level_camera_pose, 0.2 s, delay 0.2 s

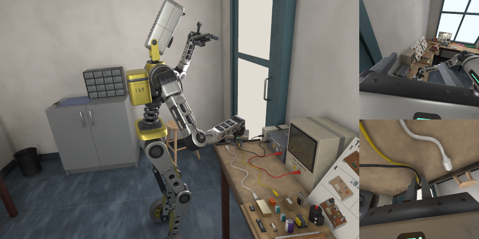R 290 649 1165, 16 87 47, -95 0 31, 12. L 166 78 1422, 36 12 -92, -93 16 -34, 110. Base. Camera 666, -3 37 93, 100 9 0
R573662541516587547405500531012 L542520606536512408407516466110 B500500500

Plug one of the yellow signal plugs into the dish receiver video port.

R572661538518587547406500535000 L541520606
